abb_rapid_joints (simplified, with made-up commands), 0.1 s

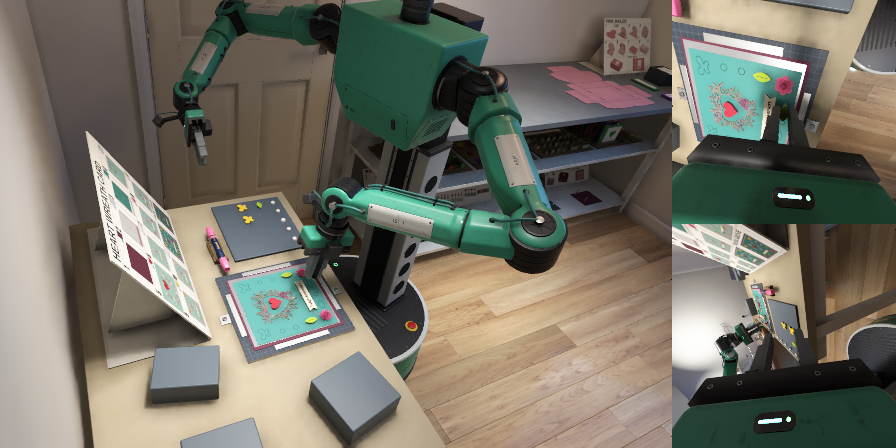R joints 35 79 -63 112 -36 34 1, 487 -281 944, 29 85 -44, -15 -41 -90, 31. L joints 69 52 -89 120 62 -75 -37, 502 200 898, 18 -7 -98, -93 31 -19, 13. Torso joints 691. Base. Camera 1092 727 1666, -61 -50 -62, -71 69 14
T_ROB_R: MoveAbsJ [34.6,78.6,-62.7,112.2,-35.6,33.7,0.6], v10, fine, tool0;
T_ROB_R: g_MoveTo 31.2;
T_ROB_L: MoveAbsJ [69.0,51.6,-89.5,119.9,62.2,-75.5,-37.4], v10, fine, tool0;
T_ROB_L: g_MoveTo 12.9;
Set_torso [691.4];
Set_base [0.0,0.0,0.0];

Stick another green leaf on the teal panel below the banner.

T_ROB_L: MoveAbsJ [68.9,51.6,-89.5,120.1,61.7,-75.4,-37.2], v10, fine, tool0;
T_ROB_L: g_MoveTo 9.9;
Set_base [0.0,-0.1,0.0];
